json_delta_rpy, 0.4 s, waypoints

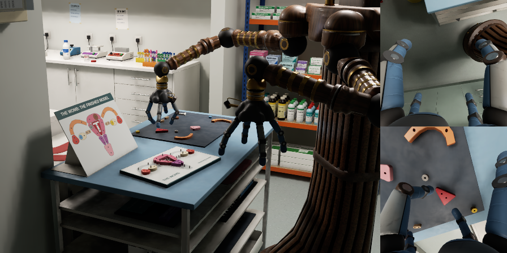R 677 -536 71, 0 1 -100, 96 -26 -1, 73, tips 0 -47 179, 144 0 159, 0 46 179, -146 0 157. L 479 430 235, 0 0 -100, -2 -100 0, 195, tips 0 110 179, 110 0 179, 0 -110 179, -110 0 179. Base. Camera 964 1904 774, -17 -94 -29, -98 17 1

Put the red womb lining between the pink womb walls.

{"right": {"position": {"x": -0.3, "y": -3.7, "z": -4.2}, "rotation": {"roll": -0.6, "pitch": -0.1, "yaw": -0.3}, "thumb": {"thumb_x": 0.0, "thumb_y": -0.2, "thumb_z": -0.4}, "index": {"index_x": 1.2, "index_y": 0.0, "index_z": -1.0}, "middle": {"middle_x": 0.0, "middle_y": 0.4, "middle_z": 0.1}, "ring": {"ring_x": -0.3, "ring_y": 0.0, "ring_z": 0.2}}, "left": {"position": {"x": 0.2, "y": 0.8, "z": -0.3}}, "base": {"forward": 0.1, "left": 0.0, "turn_left": 0.0}}
